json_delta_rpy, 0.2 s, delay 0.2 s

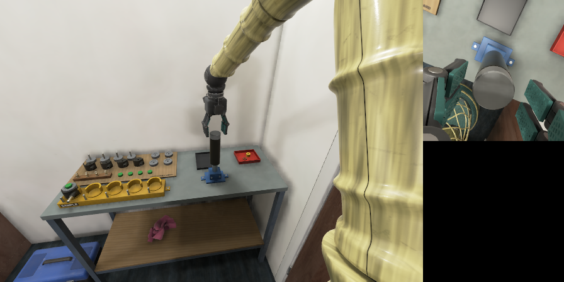R 732 -330 278, 0 0 -100, -15 -99 0, 70. Head -25 31. Camera 133 -39 618, 78 -36 -51, -42 -91 0

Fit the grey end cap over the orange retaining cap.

{"arm": {"position": {"x": -12.3, "y": 20.3, "z": 27.1}, "grip": 0.88}}
